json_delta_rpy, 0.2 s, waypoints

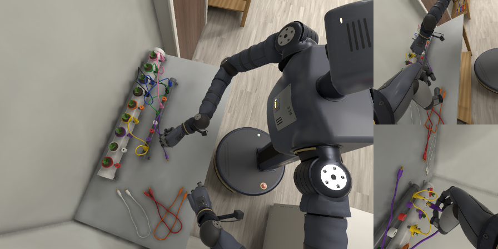R 578 10 161, 84 -31 -45, 34 94 0, 0, tips 17 36 105, 19 57 107, 6 44 63, -10 42 56, -22 41 51. L 378 279 221, 0 0 -100, -35 94 0, 10, tips 18 -29 107, 18 -65 108, 6 -43 74, -10 -41 66, -21 -39 60. Base. Camera 396 277 1106, 6 -33 -94, -100 -3 -5

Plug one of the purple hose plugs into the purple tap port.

{"right": {"position": {"x": 24.3, "y": 1.1, "z": -4.7}, "rotation": {"roll": -2.8, "pitch": -8.9, "yaw": 2.2}, "thumb": {"thumb_x": 2.3, "thumb_y": 16.6, "thumb_z": -8.5}, "index": {"index_x": 4.0, "index_y": -16.9, "index_z": -10.4}, "middle": {"middle_x": 0.0, "middle_y": 0.0, "middle_z": -0.1}, "ring": {"ring_x": -0.2, "ring_y": 0.2, "ring_z": -0.4}, "little": {"little_x": 0.5, "little_y": -0.2, "little_z": 0.8}}, "left": {"position": {"x": -0.1, "y": -0.1, "z": 0.0}, "thumb": {"thumb_x": 0.1, "thumb_y": 0.2, "thumb_z": 0.0}, "middle": {"middle_x": -0.3, "middle_y": -0.1, "middle_z": -0.6}, "ring": {"ring_x": 0.0, "ring_y": 0.0, "ring_z": -0.2}, "little": {"little_x": 0.6, "little_y": -0.5, "little_z": -0.8}}}
